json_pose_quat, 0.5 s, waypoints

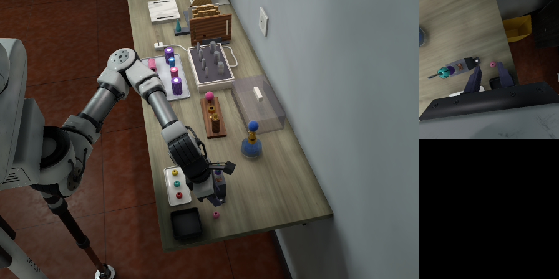R 636 -69 109, 32 -3 -95, -11 -99 0, 36. Camera 521 -637 1020, 12 64 -76, 98 -21 -3
{"arm": {"position": [0.636, -0.069, 0.109], "rotation": [0.008, 0.985, -0.056, 0.164], "gripper": 0.036}}

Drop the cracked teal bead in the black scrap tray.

{"arm": {"position": [0.657, -0.005, 0.190], "rotation": [-0.005, 0.987, 0.007, 0.163]}}
